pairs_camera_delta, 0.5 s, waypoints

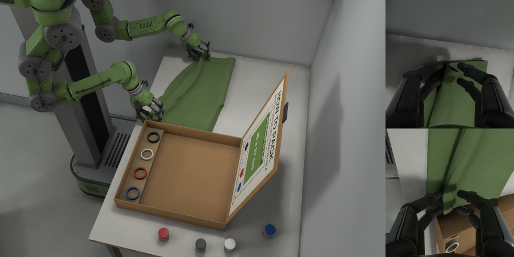R -158 -45 1513, 40 66 63, 90 -16 -40, 29, tips 18 -22 147, 18 22 146, -18 22 146, -18 -23 146. L 50 -352 1736, 53 41 74, 84 -14 -52, 27, tips 18 22 147, 18 -21 147, -18 -22 147, -18 23 147. Base. Camera 1220, 0 -60 -80

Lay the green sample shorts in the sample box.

R: position x=+1 y=-2 z=-3 rotation rx=+0.4 ry=-0.9 rz=+0.7 grip=+2 thumb thumb_x=+0 thumb_y=+0 thumb_z=+0 index index_x=+0 index_y=+2 index_z=+0 middle middle_x=+0 middle_y=+2 middle_z=+0 ring ring_x=+0 ring_y=-1 ring_z=+0 | L: position x=-1 y=-2 z=-3 rotation rx=+0.4 ry=-0.8 rz=+0.6 grip=+2 thumb thumb_x=+0 thumb_y=+1 thumb_z=+0 index index_x=+0 index_y=-2 index_z=+0 middle middle_x=+0 middle_y=+0 middle_z=+0 ring ring_x=+0 ring_y=+0 ring_z=+0 | base forward=+0 left=+0 turn_left=+0.0
